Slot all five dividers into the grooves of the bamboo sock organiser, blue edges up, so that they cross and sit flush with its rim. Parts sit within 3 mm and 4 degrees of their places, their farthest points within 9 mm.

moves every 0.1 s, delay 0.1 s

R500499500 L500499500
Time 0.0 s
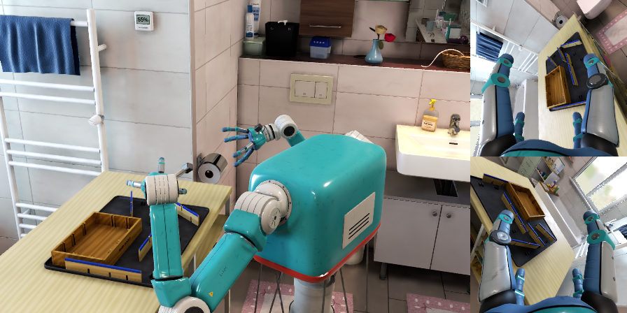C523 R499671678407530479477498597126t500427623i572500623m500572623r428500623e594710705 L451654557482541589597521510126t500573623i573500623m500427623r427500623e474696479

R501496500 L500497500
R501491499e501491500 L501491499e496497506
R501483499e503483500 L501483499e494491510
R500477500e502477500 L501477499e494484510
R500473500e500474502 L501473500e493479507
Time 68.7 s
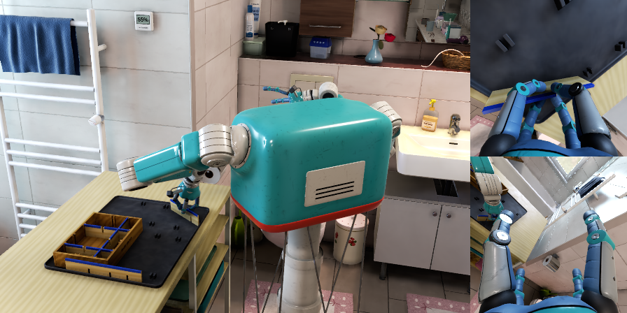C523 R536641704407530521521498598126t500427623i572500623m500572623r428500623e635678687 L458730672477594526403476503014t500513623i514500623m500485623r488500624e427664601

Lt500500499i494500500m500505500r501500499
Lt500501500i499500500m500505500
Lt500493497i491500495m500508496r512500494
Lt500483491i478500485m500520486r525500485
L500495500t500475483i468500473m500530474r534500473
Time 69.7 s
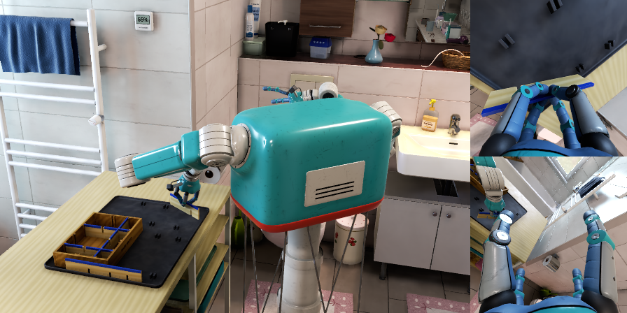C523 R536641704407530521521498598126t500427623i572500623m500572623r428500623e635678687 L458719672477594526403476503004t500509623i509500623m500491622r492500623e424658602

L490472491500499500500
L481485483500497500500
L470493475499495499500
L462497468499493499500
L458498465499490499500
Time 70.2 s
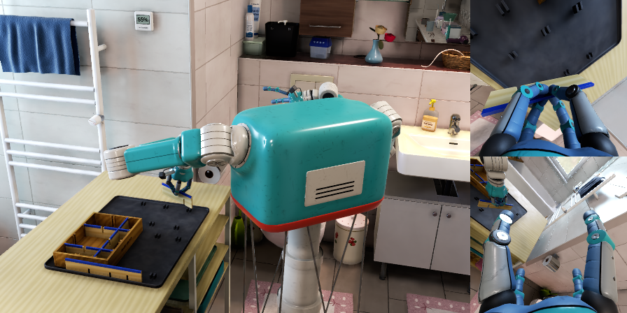C523 R536641704407530521521498598126t500427623i572500623m500572623r428500623e635678687 L448710664477594524403477498004t500509623i509500623m500491622r492500623e417650590

L457499464499488499500
L456498464499486498500e488478459
L456498464499485498500
L456498464499484498500
L456498463498484499500
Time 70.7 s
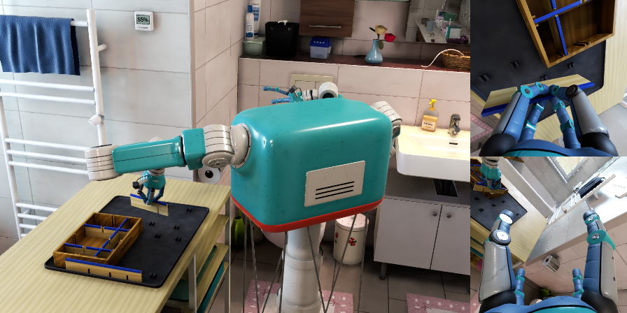C523 R536641704407530521521498598126t500427623i572500623m500572623r428500623e635678687 L425710644475596516405480475004t500509623i509500623m500491622r492500623e412640567

L455498463498485499500
L455498464499487499500i467501472r533501472
L456499464499489499500
L458500465500491499500
L464501470500493499500
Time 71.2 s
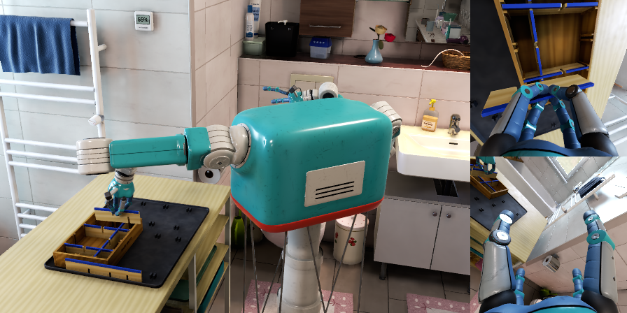C523 R536641704407530521521498598126t500427623i572500623m500572623r428500623e635678687 L402710624475597508414482453004t500509623i509500623m500491622r492500623e413628552

L471503476500495500500
L482504485
L492503492i467501471r533501472
L497501497i467501472r533501473
L499501499i467501472r533501473
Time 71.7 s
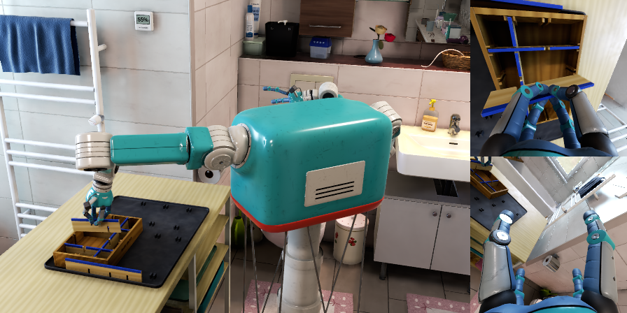C523 R536641704407530521521498598126t500427623i572500623m500572623r428500623e635678687 L391712615476597506417482448004t500509623i509500623m500491622r492500623e414625548

Li467501472r533501473
Li467501472r533501473
Li467501472r533501473
Li467501472r533502473
Li467502472r533502473
Li467502472r533502473
Li467502472r533502473
L502502499i467502471r533502473
L502507499501501501500i467502471r533502473
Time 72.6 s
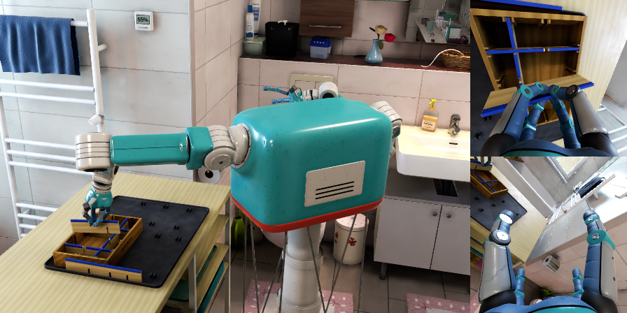C523 R536641704407530521521498598126t500427623i572500623m500572623r428500623e635678687 L391713615475597506417482448004t500509623i509500623m500491622r492500623e414625548

L502509499i467502471r533502473
L500507499501501501500i467502471r533502473
L498504500i467502471r533502473
L497503500500500501500i467502471r533502473
L498503500501500503500i467502471r533502473
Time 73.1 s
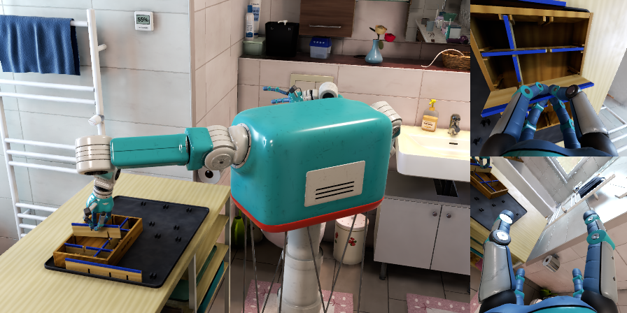C523 R536641704407530521521498598126t500427623i572500623m500572623r428500623e635678687 L391717615474596508416482449004t500509623i509500623m500491622r492500623e413628549

L501504499501500505500i467502471r533502473e500501500
L503505498501500506500i467502471r533502473e500502500
L504504499501500506500i467502471r533502473e500503500
L503504498i467502471r533502473
L502503499501500501500i467502471r533502473
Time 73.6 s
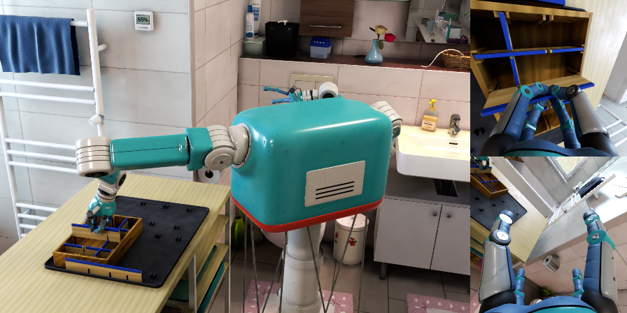C523 R536641704407530521521498598126t500427623i572500623m500572623r428500623e635678687 L392719615465593509418475448004t500509623i509500623m500491622r492500623e413629549

L502503499i467502471r533502473
L502502499i467502471r533502473
Li467502471r533502473
Li467502471r533502473
Li467502471r533502473
